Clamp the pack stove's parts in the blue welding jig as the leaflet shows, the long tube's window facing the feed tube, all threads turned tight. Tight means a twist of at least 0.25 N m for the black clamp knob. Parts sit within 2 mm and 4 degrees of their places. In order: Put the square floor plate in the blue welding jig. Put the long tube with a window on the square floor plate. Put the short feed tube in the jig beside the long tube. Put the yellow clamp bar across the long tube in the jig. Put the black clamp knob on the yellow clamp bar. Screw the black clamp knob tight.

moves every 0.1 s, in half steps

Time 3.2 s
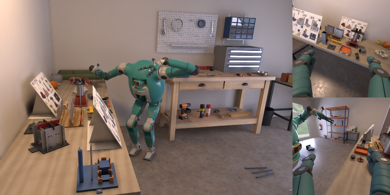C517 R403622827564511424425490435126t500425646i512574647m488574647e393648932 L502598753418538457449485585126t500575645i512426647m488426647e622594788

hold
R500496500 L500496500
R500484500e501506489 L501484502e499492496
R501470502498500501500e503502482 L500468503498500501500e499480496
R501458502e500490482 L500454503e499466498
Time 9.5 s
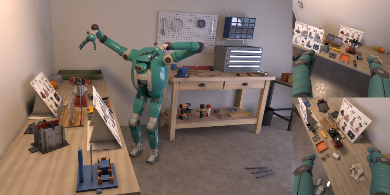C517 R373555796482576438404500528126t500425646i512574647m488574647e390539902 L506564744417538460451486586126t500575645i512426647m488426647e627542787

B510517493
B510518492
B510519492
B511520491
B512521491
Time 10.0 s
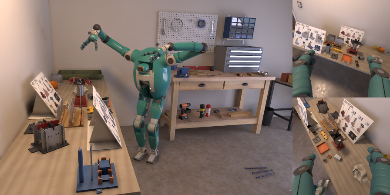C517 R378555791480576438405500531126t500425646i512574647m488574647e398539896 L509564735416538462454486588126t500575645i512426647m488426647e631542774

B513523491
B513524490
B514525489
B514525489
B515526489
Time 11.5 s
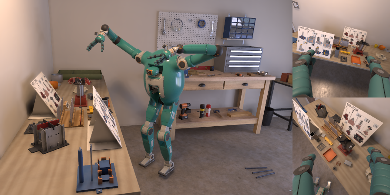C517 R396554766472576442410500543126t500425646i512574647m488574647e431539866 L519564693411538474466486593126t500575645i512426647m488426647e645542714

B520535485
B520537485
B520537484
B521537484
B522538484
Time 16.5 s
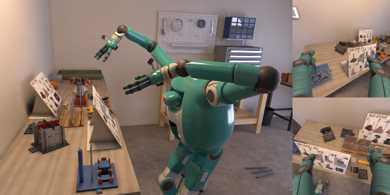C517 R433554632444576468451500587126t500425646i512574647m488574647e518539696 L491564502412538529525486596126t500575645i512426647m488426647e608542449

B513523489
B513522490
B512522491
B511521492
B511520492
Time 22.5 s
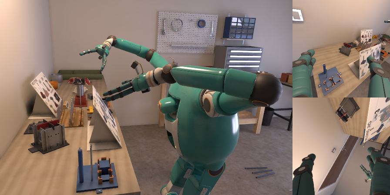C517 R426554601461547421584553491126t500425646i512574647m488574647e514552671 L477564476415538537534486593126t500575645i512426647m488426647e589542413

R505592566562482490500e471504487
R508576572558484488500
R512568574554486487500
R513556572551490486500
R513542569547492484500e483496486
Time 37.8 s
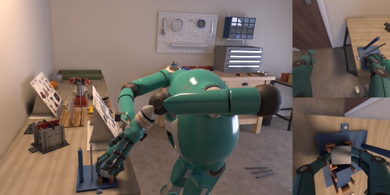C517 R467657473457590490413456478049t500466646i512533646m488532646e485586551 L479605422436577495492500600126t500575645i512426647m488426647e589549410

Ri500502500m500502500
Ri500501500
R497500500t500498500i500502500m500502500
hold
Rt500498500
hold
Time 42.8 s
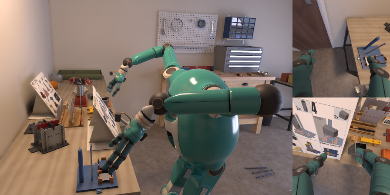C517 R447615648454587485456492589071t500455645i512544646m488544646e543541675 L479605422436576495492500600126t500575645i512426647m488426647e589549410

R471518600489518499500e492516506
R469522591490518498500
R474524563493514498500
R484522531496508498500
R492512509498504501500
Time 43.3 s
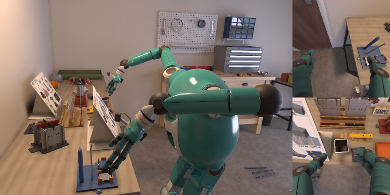C517 R441620664453587483467500594071t500455645i512544646m488544646e539545676 L479605422436577495492500600126t500575645i512426647m488426647e589549410

R497504503
hold
R500500500
hold
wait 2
R492520496
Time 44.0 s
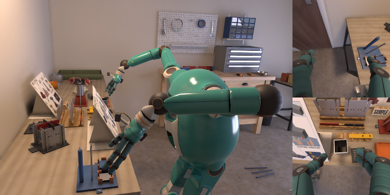C517 R441620664453587484467500594071t500455645i512544646m488544646e539545676 L479605422436577495492500600126t500575645i512426647m488426647e589549410

R484542493t500501500i500499500m500499500
R480548491500498500500
R480544491
R482536494t500504500i500497500m500497500
R485532494t500503500i500497500m500497500
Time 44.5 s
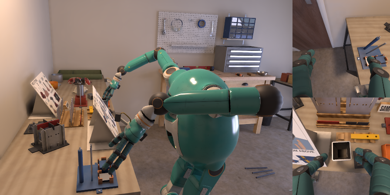C517 R436631662453587483466500594069t500457645i512543646m488543646e531548676 L479605422436577495492500600126t500575645i512426647m488426647e589549410

R486526496t500507500i500494500m500494500
R488524495t500502500i500498500m500498500
R492516496t500505500i500496500m500496500
R494510499t500499500i500501500m500500501
R497504500502500499500i500501500m500501500
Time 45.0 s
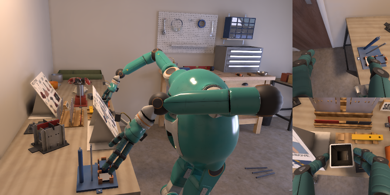C517 R433637661453587483466500594059t500462646i512538646m488538647e526551675 L479605422436577495492500600126t500575645i512426647m488426647e589549410

Ri500501500m500501500
R500500500
hold
Rt500509500i500492500m500492500
Rt500512500i500488500m500488500
Rt500512500i500488500m500488500
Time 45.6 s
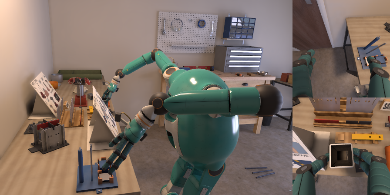C517 R433637661453587484466499594049t500467646i512533647m488533647e526551675 L479605422436577495492500600126t500575645i512426647m488426647e589549410

Rt500502500i500498500m500498500
Rt500512497i500492498m500492498
Rt500522493i500485496m500485496
Rt500526490i500481494m500480494
Rt500525491i500481495
Rt500527490i500479494m500478494
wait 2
R500478500
R503452500
R514424501
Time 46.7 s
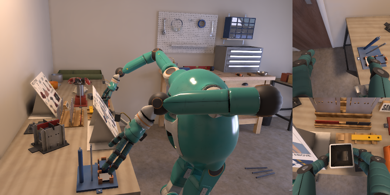C517 R433633661454587484466499594044t500470645i512531646m488531647e528550675 L479605422436577495492500600126t500575645i512426647m488426647e589550410

R533408502
R545402494
R548404483498502501500e568478501
R548410468
R547414453
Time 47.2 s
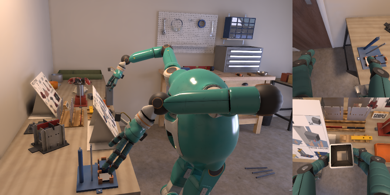C517 R444609658452587484467499594044t500470645i512531646m488531647e545543676 L479604422436576495492500600126t500575645i512426647m488426647e589549411

R543422436499502498500
R537432422
R534444412
R530452405
R525462399e483502501
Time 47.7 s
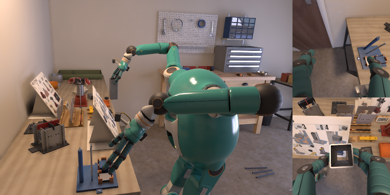C517 R454593640453587485468499595044t500470645i512531646m488531647e552539674 L479605422436577495492500600126t500575645i512426647m488426647e589549411

R521468397499502498500e467508504
R518474397
R517480392
R516484391
R514490392500502500500
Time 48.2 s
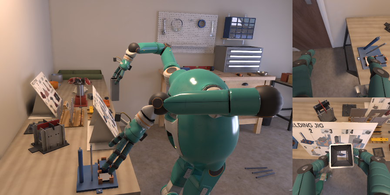C517 R460586609453587486469499595044t500470645i512531646m488531647e536542674 L479604422436576495492500600126t500575645i512426647m488426647e589550410

R511496392
R510498390e352548462
R510500390e352542438
R511500392500502500500e360530416
R511506392
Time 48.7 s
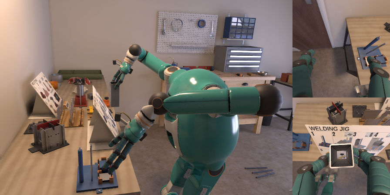C517 R463587581452587487471499596044t500470645i512531646m488531647e497553661 L479605422436577495492500600126t500575645i512426647m488426647e589549410

R509508391
R510512390
R510514393500502500500
R510514393e445490390
R510516393e461478390
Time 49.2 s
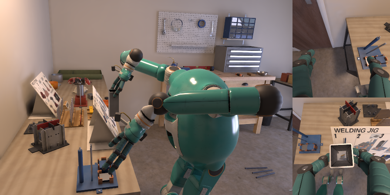C517 R465590551453587488472499596044t500470645i512531646m488531647e474555629 L479605422436577495492500600126t500575645i512426647m488426647e589549410

R510518396e470486392 Le500500500
R510522396500502500500e476502390
R508520397e485504391 Le501496502
R508524397e491508396
R510528396e498514398
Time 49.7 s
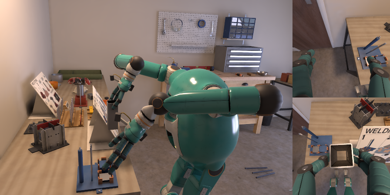C517 R467597523453587489474498596044t500470645i512531646m488531647e469555599 L479605422436577495492500600126t500575645i512426647m488426647e589549410

R511526397498502501500e505512400
R511530400e513514403 Le500502500
R511536400e519518407
R512534402
R515540405
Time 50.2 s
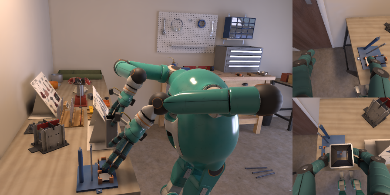C517 R470606495452587489475498597044t500470645i512531646m488531647e473559572 L479604422436576495492500600126t500575645i512426647m488426647e589549411

R515542405498502501500
R514540410
R512532433
R508518462
R501504486
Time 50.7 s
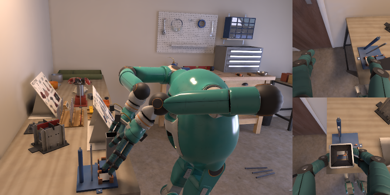C517 R474616476452587490476498597044t500470645i512531646m488531647e482564554 L479605421436577495492500600126t500575645i512426647m488426647e589549411

R499500496499500498500
hold
hold
hold
R501496502
hold
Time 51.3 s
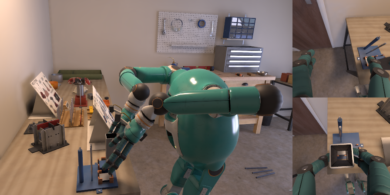C517 R474617475452587489476499597044t500470645i512531646m488531647e482565553 L479605422436577495492500600126t500575645i512426647m488426647e589549411

hold
R485508497
R468522493498500501500
R468530493
R478530495
R489528499
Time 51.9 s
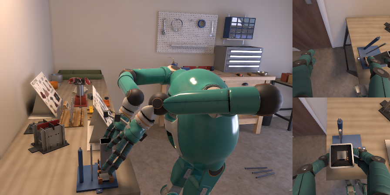C517 R467623473452587489476499597044t500470645i512531646m488531647e482568553 L479605421436577495492500600126t500575645i512426647m488426647e589549411

R497526500
R500522500
R500518500
R500516500
R503514500
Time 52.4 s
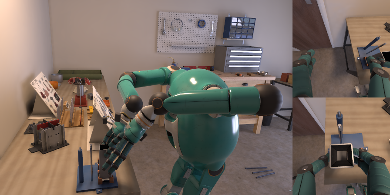C517 R467630473452587489476499597044t500470645i512531646m488531647e482572553 L479605422436577495492500600126t500575645i512426647m488426647e589549411

R503508500
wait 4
R500502500t500514497i500489498m500489498
Rt500499500i500499500m500499500
Rt500498500i500501500m500501500
Rt500498500i500503500m500503500
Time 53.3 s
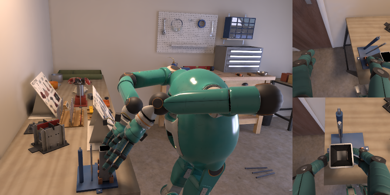C517 R467631473452587489476499597049t500467645i512533646m488533647e482573553 L479605422436577495492500600126t500575645i512426647m488426647e589549411

Rt500497500i500504500m500504500
Rt500493500i500507500m500507500
Ri500505500m500505500
hold
hold
hold
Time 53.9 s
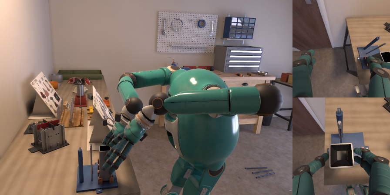C517 R467631473452587489476499597061t500460645i512539646m488539647e482573553 L479605422436577495492500600126t500575645i512426647m488426647e589549411

hold
hold
R510478502 L500464500
R519458505 L500426500
R524446506 L501410502
R521444513 L503416500
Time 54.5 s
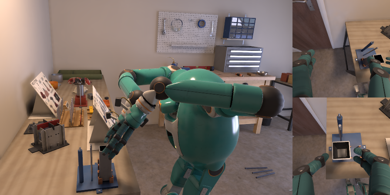C517 R470624474452587489476499597062t500460645i512539646m488539647e482568554 L479592422436576495492500600126t500575645i512426647m488426647e590550410

R507442536500498503500 L500436500
R491440562 L500460500
R479440578498498501500 L498480501
R475442583498496501500 L500492500
R475444586500496503500
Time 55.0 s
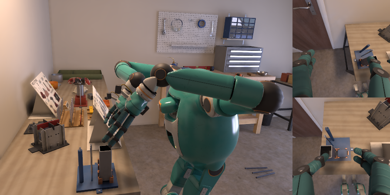C517 R467606493450585486473500596062t500460645i512539646m488539647e474559569 L479582422436577495492500600126t500575645i512426647m488426647e590547411

R475444586 L500500500
R474446584501498502500
R472446585500496503500
R473448587500496503500
R475448586500498503500
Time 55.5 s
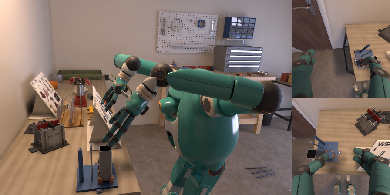C517 R461593514448584484470500595062t500460645i512539646m488539647e470552594 L479582422436576495492500600126t500575645i512426647m488426647e590547411

R474448584500498503500
R472450585500496503500
R472450588
R475450589498496501500
R475450589500496503500
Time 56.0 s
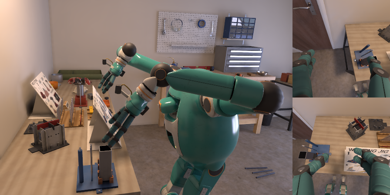C517 R453578539447582480467501594062t500460645i512539646m488539647e473548620 L479582422436576495492500600126t500575645i512426647m488426647e590548411

R473450587500498503500
R472450588500498503500
R473452590500496503500
R472452591500496503500
R473454590500498503500
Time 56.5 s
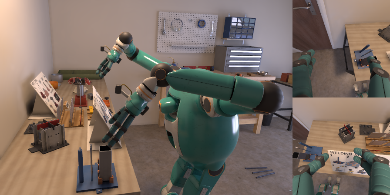C517 R445565564445581478464500593062t500460645i512539646m488539647e484546643 L479582422436576495492500600126t500575645i512426647m488426647e590548411

R473456590500498503500
R472456591498496504500
R472456591
R473456593500498503500
R472456591500496503500
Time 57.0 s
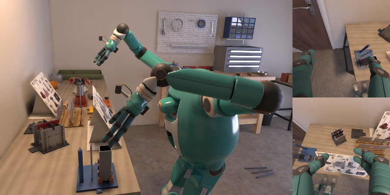C517 R438553588443579476461500592062t500460645i512539646m488539647e497546658 L479582422436576495492500600126t500575645i512426647m488426647e590547411

R472458591498496504500
R473460593498498504500
R473462590501498504500
R481474565
R488484539
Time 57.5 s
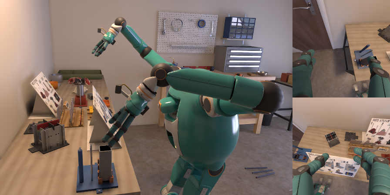C517 R431544609442577474459500591062t500460645i512539646m488539647e506546664 L479582422436576495492500600126t500575645i512426647m488426647e590547411

R494492518498500501500
hold
hold
hold
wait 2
B500499500
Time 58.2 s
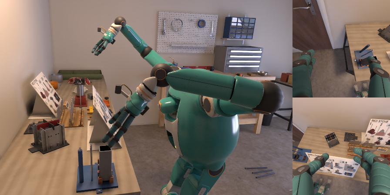C517 R431543610442577473459500591062t500460645i512539646m488539647e507546665 L479582422436577495492500600126t500575645i512426647m488426647e590547411

B500497500
B500495500
B500494500
B500492500
B500491500
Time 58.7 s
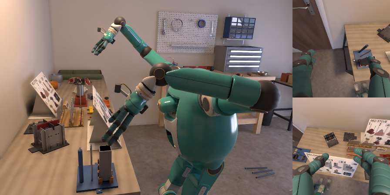C517 R430543613442577473459500591062t500460645i512539646m488539647e506546668 L478582425436576495492500600126t500575645i512426647m488426647e589547414

B500489500
B500488500
B500487500
B500485500
B501484500
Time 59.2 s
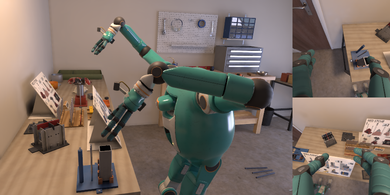C517 R428543620442577473459500591062t500460645i512539646m488539647e504546674 L477582431436576495492500600126t500575645i512426647m488426647e587547420

B501482500
B500481500
B500479500
B500478500
B500477500
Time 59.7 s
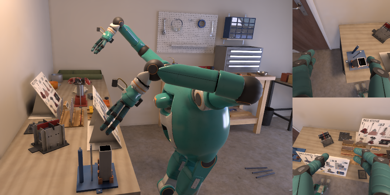C517 R426543630442577473459500591062t500460645i512539646m488539647e502546684 L474582441436576495492500600126t500575645i512426647m488426647e584547430

B500476500
B501475500
B501474500
B500472500
B500471500
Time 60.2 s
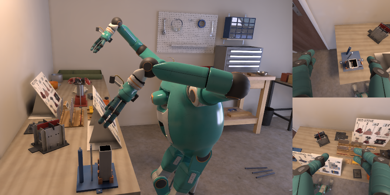C517 R421543645442577473459500591062t500460645i512539646m488539647e498546698 L470582456436577495492500600126t500575645i512426647m488426647e581547444

B500470500
B501469500
B501468501
B500467501
B500466500
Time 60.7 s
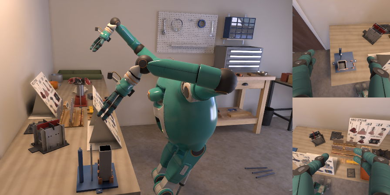C517 R416543661442577473458500591062t500460645i512539646m488539647e493546714 L465582472436577495492500600126t500575645i512426647m488426647e577547460

B500465500
B501464500
B501464500
B501463500
B500462500
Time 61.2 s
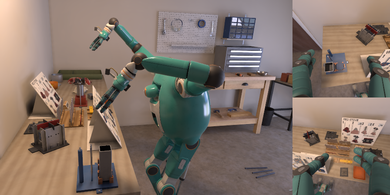C517 R411543680442577473458500591062t500460645i512539646m488539647e488546733 L460582491436577495492500600126t500575645i512426647m488426647e571547479

B500461500
B500461500
B501460500
B501460500
B500460500
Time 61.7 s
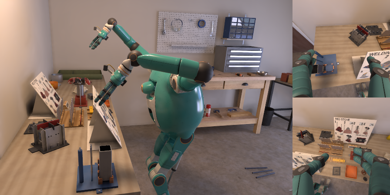C517 R406543701442577473458500591062t500460645i512539646m488539647e483546753 L454582512436577495492500600126t500575645i512426647m488426647e566547500

B500460500
B501459500
B501458500
B500459500
B500459500
